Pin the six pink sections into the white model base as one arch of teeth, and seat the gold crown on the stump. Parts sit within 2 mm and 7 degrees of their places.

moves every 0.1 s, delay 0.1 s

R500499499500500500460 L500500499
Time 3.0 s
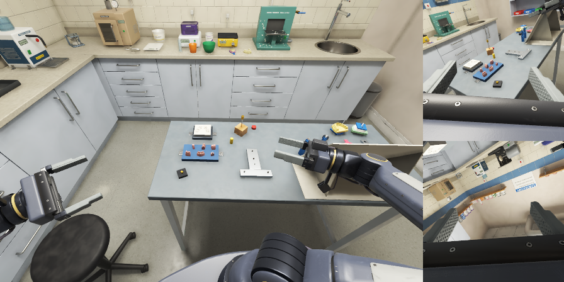C544 R554598343410507544457464417110e606567244 L426599317579507561557529423110e410541233

R497500499501500497460
R492502499502500493460
R483505499504500485500
R474507499506500477500
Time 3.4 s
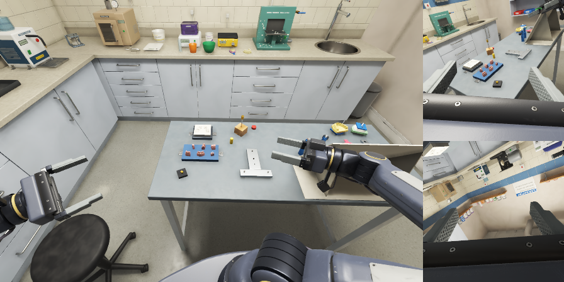C544 R551599343412515544453471416094e602563244 L426599317579507561557529423110e410541233

R462510499508499471460
R453514501508498469460e474476501
R449519506507496469464e476475514
R449524512507495468500e474471530 L500499500
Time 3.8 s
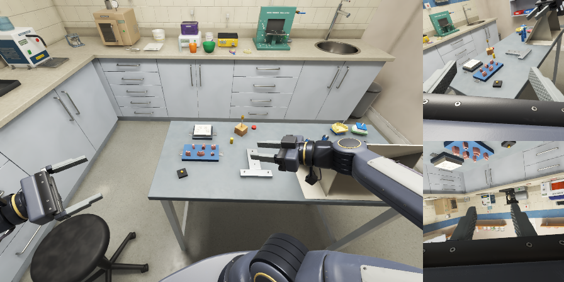C544 R532606345425548545450503413037e591552246 L426599317579507561557529423110e410541233

R450529517506493468500
R454531520505492469500
R459529520504491470500
R465525517503491471500
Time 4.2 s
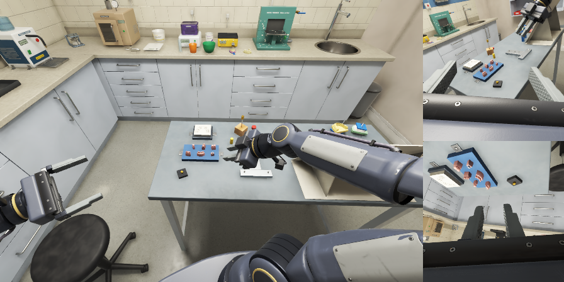C544 R513619352449575542468529410030e576539266 L426599317579507561557529423110e410541233

R472522514502490471500
R478518512501490472500
R485512510500491476500
R491507506500493482500
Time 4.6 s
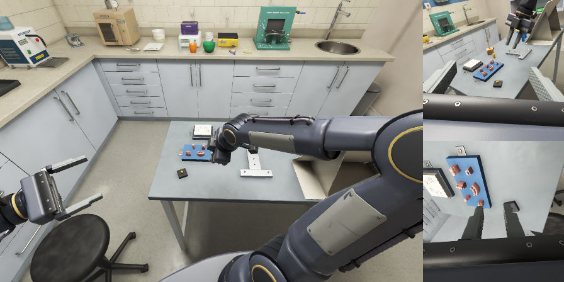C544 R503627358476590537496537407030e564537286 L426599317579507561557529423110e410541233

R496504502500496489500
hold
hold
hold
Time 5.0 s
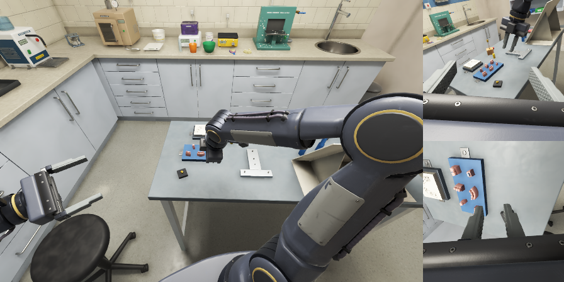C544 R501628359484592536503537407030e561537290 L426599317579507561557529423110e410541233

hold
hold
R502499499
hold
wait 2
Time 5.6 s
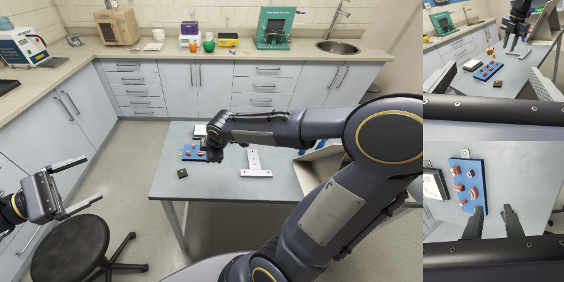C544 R502628359484592536503537407030e561537290 L426599317579507561557529423110e410541233

B504500500
B515500500
R500500500 B531500500
B543500500
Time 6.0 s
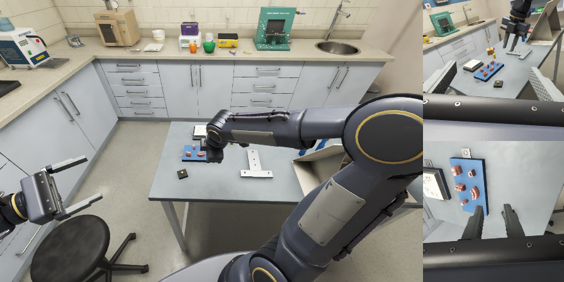C544 R501628359484592537502537407030e560537293 L425599317579507561557529423110e409541237

B545500500
B539500499
B523500499
hold
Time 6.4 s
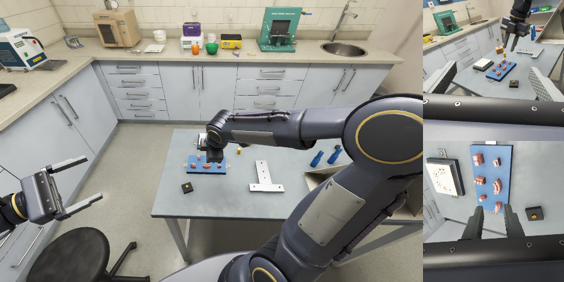C544 R502629358484592536503537407030e562537289 L426599316579507561557528423110e411541232

hold
hold
hold
hold
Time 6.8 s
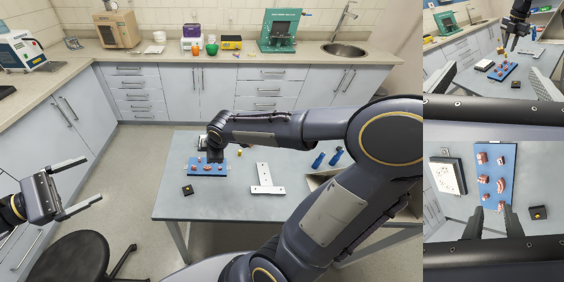C544 R502628359484592536503537407030e561537290 L426599317579507561557529423110e410541234

hold
hold
R500500502502494498500
R498502506504487496500
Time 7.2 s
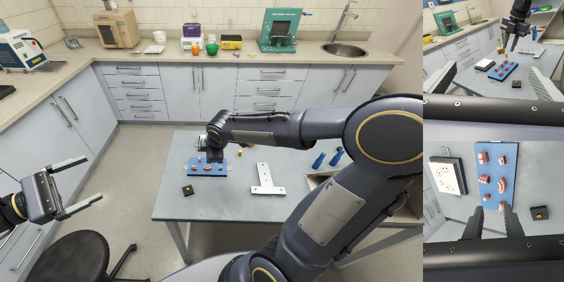C544 R502628359484592536503537407030e561537290 L426599317579507561557529423110e410541233

R497503508507477492500
R497503507509468488500
R497503507510463485500
R497504507511461483500
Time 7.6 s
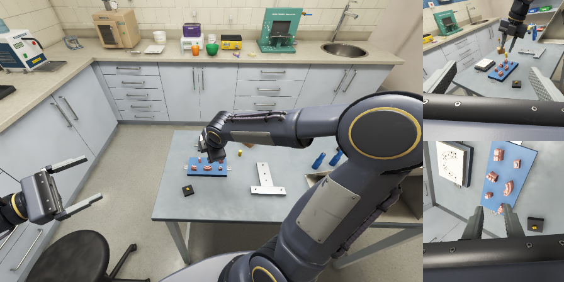C544 R500630362482590539543543421030e560537293 L426599317579507561557529423110e410541233

R498506506510461482500
R499508504508460481500
R499508503506460482500
R500508502505460482500
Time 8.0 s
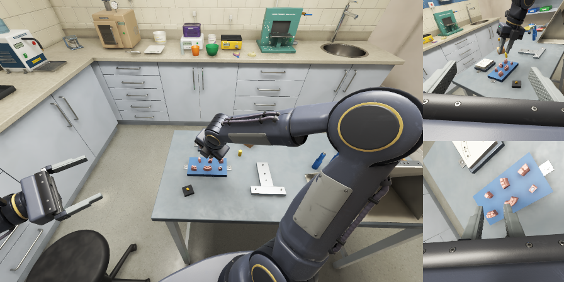C544 R499633365482590541588533465030e559539297 L426599317579507561557529423110e410541233

R500509501504459481500
R500509500503459481500
R501510499501459481500
R501510499500459482500
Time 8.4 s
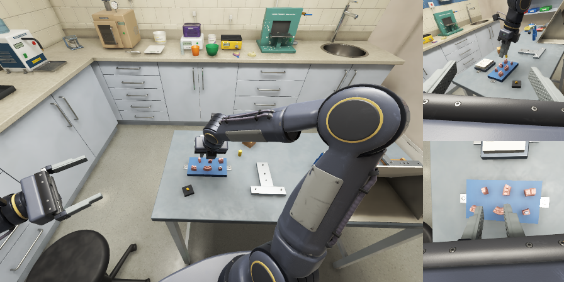C544 R499637365484592535597507524030e558541302 L426599317579507561557529423110e410541233

R501510498498457483500
R501510497496457484500
R502510497494457485500e501514524
R502510497492457486500
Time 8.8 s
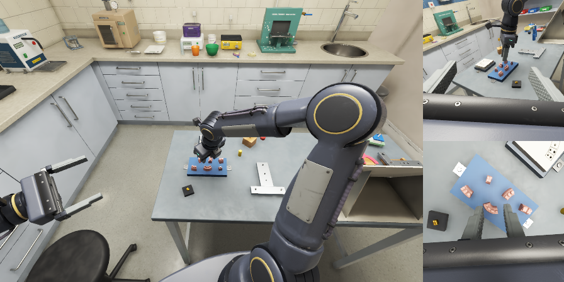C544 R499641365490597522563489577030e558545311 L426599317579507561557529423110e410541233

R502510497490457488500
R502509496490460490500
R502508497492471494500
R501507497494480496500
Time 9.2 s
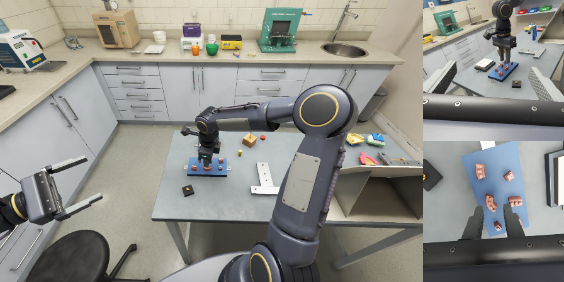C544 R500646364498600504507496600030e557552320 L426599316579507561557529423110e410541233

R501504498497490498500
hold
hold
hold
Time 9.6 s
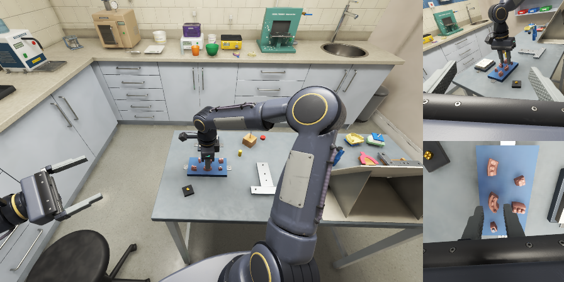C544 R500647363500600500495500600030e557553322 L426599316579507561557529423110e410541233

R500502499
R500506499
R501511499
R501514499
R500514499
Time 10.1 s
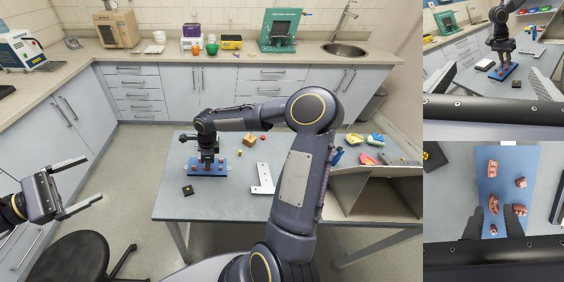C544 R500651363500600500495500600030e556554324 L426599316579507561557529423110e410541233

R500512499
R500508500
R501505500
hold
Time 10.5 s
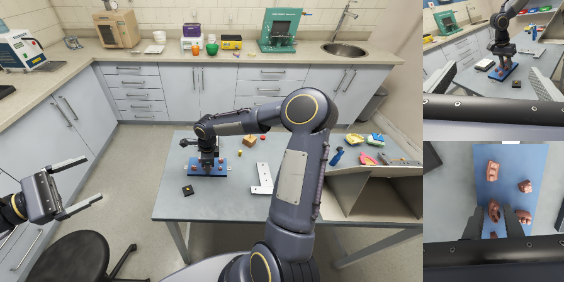C544 R500656363500600500495500600030e555556325 L426599316579507561557529423110e410541233

hold
R500499499500500500470
hold
hold
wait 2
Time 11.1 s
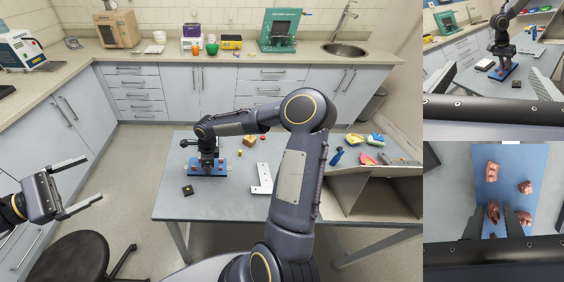C544 R500656363500600500495500600027e555556326 L426599316579507561557529423110e410541233

hold
hold
hold
R501494499
R501489499
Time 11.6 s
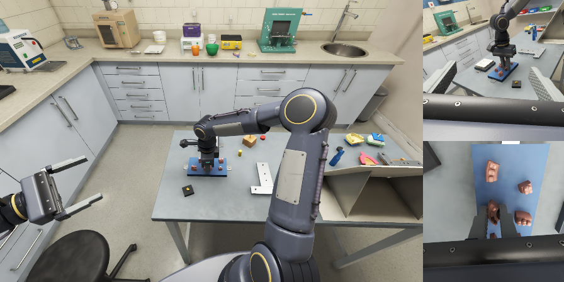C544 R500655363500600500495500600017e555556325 L426599316579507561557529423110e410541233

R501483499
R500480499
R500478502500505500500
R501480506500513500500
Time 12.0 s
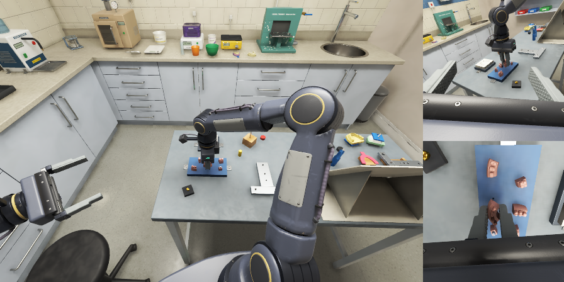C544 R500647364500600500497500600017e556553322 L426599316579507561557529423110e410541233

R501483511500525500500
R500487516500536500500
R501491519500542500500
R501494520500545500500e492503506
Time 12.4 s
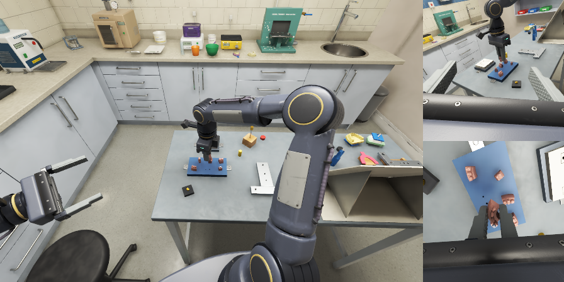C544 R500642370500600500544500590017e553552321 L426599316579507561557529423110e410541233

R501496520500546501500
R501498520500546500500
R501499520500546500500
R501499521501547500500
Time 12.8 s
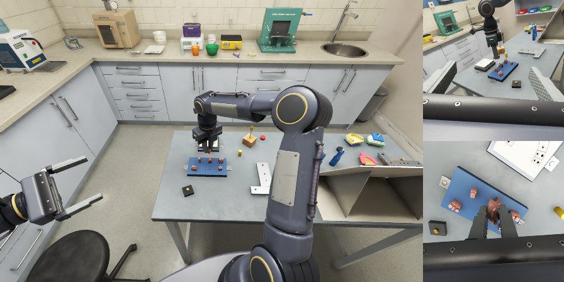C544 R500641379500600499591500541017e548554324 L426599316579507561557529423110e410541233

R501499521501546500500
R501499521500547500500
R501499521500546500500
R501499521500547501500
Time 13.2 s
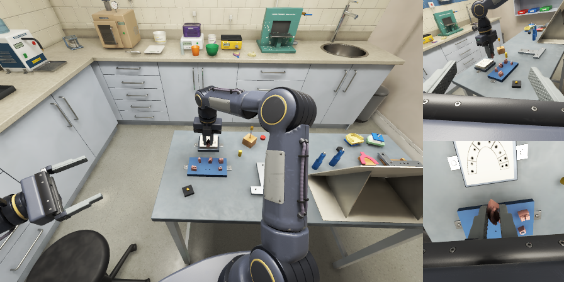C544 R500641388500600500597500474017e542556327 L426599316579507561557529423110e410541233

R501500521500547501500
R501499521500547500500
R501499520500546500500e487513510
R501500520500546500500e487515511
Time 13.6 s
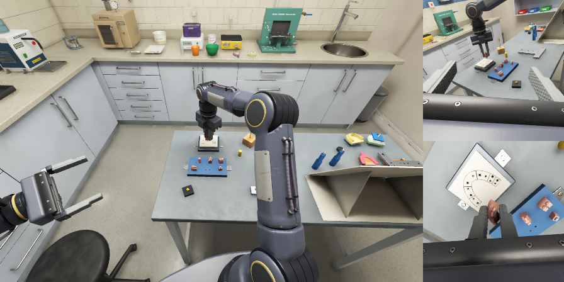C544 R500641398499600499559500419017e536560331 L426599316579507561557529423110e411541233

R502501521500546500500e486516512
R501501520500541500500e486517512
R501505518501530500500
R501509515501519500500
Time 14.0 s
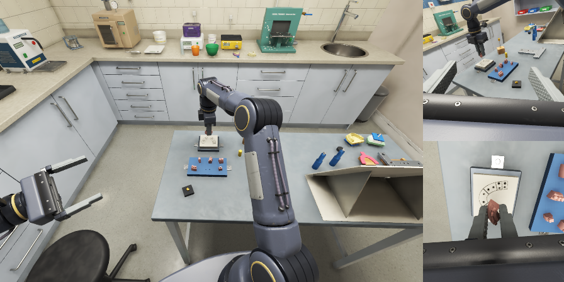C544 R501642406499600500503500400017e531567336 L426599316579507561557529423110e411541233

R501510508500509500500
R501509502
hold
hold
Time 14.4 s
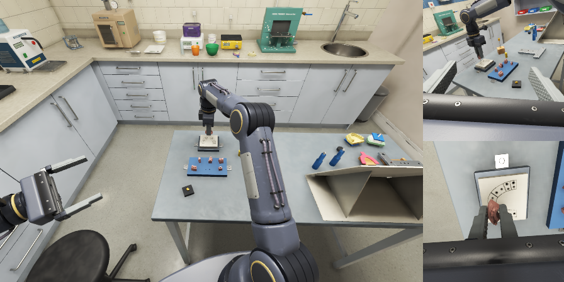C544 R501646409499600499495499400017e530570338 L426599316579507561557529423110e411541233

R500499499
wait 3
R501500499
R501502500
R501504500
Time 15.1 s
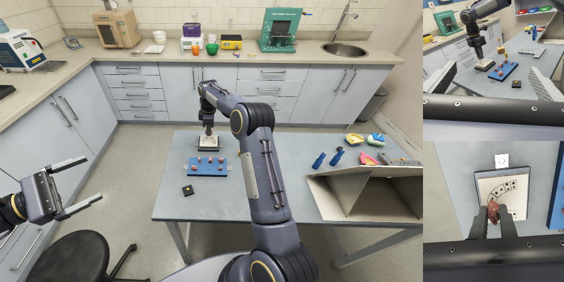C544 R501646409499600500496500400017e530571338 L426599316579507561557529423110e411541233

R500505499
R500505499
R501504499
R501504499
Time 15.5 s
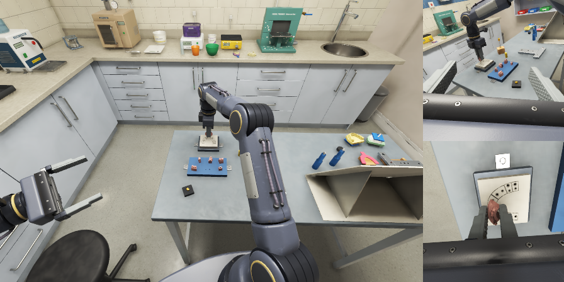C544 R501648409499600500496500400017e529571338 L426599316579507561557529423110e411541233

R501504499
R500505499
R500505499
R501505499
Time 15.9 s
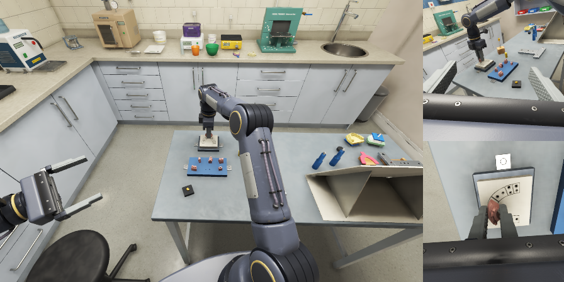C544 R501651409499600500496500400017e529572338 L426599316579507561557529423110e411541233

R501505499500499500500
R501504499
R500500499
hold
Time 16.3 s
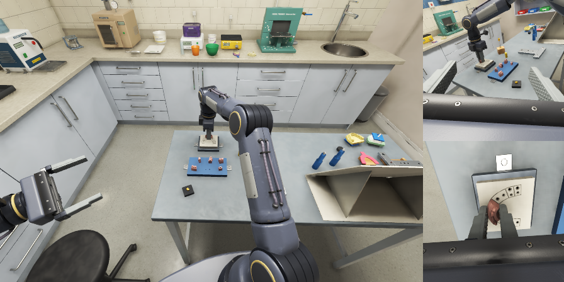C544 R501652409500600499496499400017e529573339 L426599316579507561557529423110e411541233

hold
hold
R501499499500500500510
R501499499500500500508
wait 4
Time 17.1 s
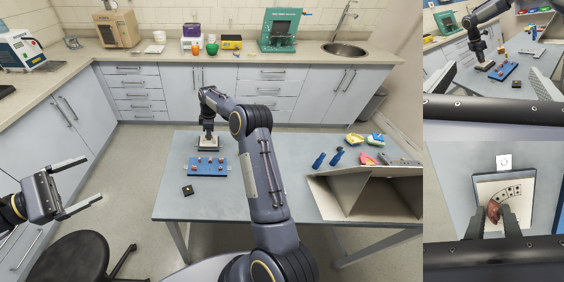C544 R501652409500600499496499400025e529573339 L426599316579507561557529423110e411541233

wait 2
R500494499
R500489499
R500482497
R499479494
R495482483501502500500
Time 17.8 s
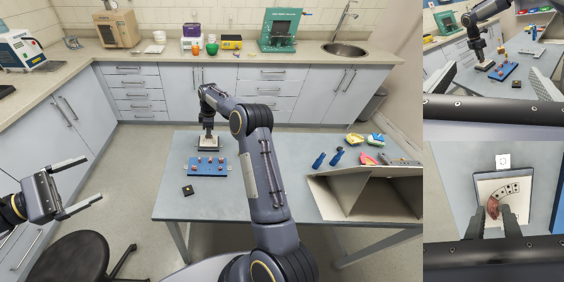C544 R501647408500600500496499400025e529570337 L426599316579507561557529423110e411541233

R491490471500503500500
R487495459500504500500
R483498450500505500500
R481498445500505500500
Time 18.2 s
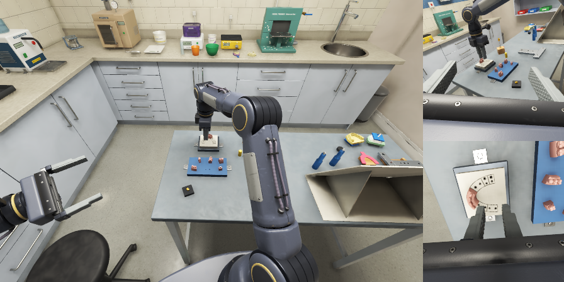C544 R496643395500600500492500400025e530557327 L426599316579507561557529423110e411541233

R481499444500505500500
R483501448500505500500
R485503454499505500500e501486482
R489507465499505500500
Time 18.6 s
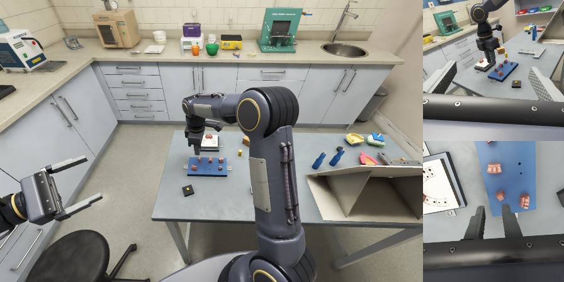C544 R488644373500600501484501401025e530548316 L426599316579507561557529423110e411541233

R493511475500504500500
R496511485500503500500
R499509493500502500500
R500505498
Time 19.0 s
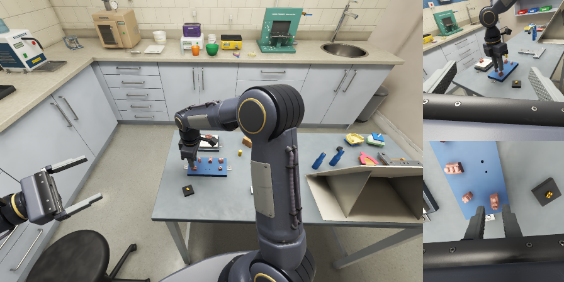C544 R485648364500600500478500402025e529547314 L426599317579507561557529423110e411541233

hold
hold
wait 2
R501504500
R501509500
